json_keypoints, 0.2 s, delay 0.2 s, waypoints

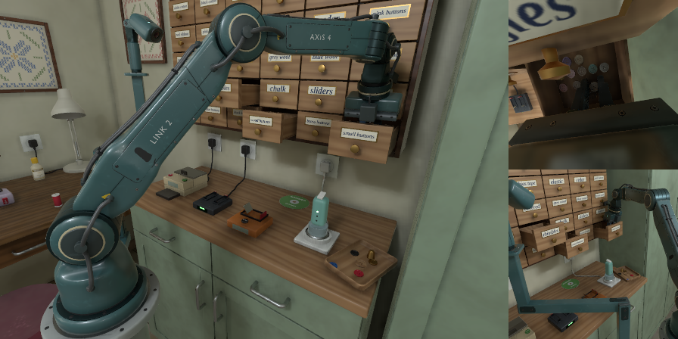R 594 144 295, 25 22 -95, 66 -75 0, 16. Camera 158 -393 443, 24 91 -34, 97 -25 2
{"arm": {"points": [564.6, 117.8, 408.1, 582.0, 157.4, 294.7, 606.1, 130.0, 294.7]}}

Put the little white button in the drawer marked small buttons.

{"arm": {"points": [564.0, 117.0, 408.8, 579.7, 160.3, 295.8, 608.8, 126.7, 295.7]}}
